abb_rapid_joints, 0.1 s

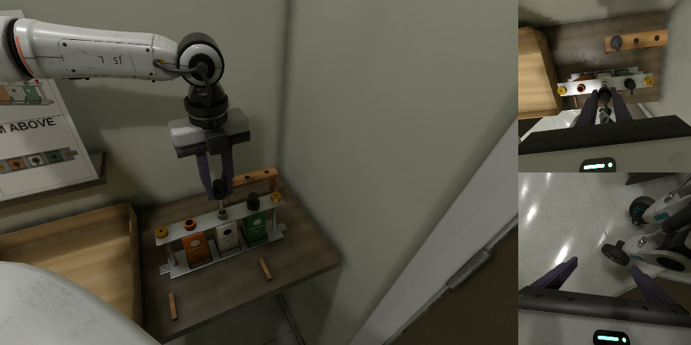R joints -48 5 27 59 -111 47 -16, -135 -317 484, 2 35 -94, 89 42 18, 128. L joints 126 62 -124 112 -76 83 102, 414 314 1009, 0 1 -100, 84 -54 0, 30. Torso joints 392. Base. Head 32 40. Camera 142 45 1370, 65 41 -64, 53 -85 0
T_ROB_R: MoveAbsJ [-47.9,5.3,27.4,58.7,-111.2,47.5,-16.4], vmax, fine, tool0;
T_ROB_R: g_MoveTo 128.0;
T_ROB_L: MoveAbsJ [125.5,62.2,-123.7,112.3,-76.3,83.0,101.6], vmax, fine, tool0;
T_ROB_L: g_MoveTo 30.2;
Set_torso [391.8];
Set_base [0.0,0.0,0.0];
Set_head [32.1,40.1];

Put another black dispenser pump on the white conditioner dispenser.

T_ROB_L: MoveAbsJ [121.1,62.9,-124.4,113.6,-80.3,78.8,102.7], vmax, fine, tool0;
T_ROB_L: g_MoveTo 0.1;
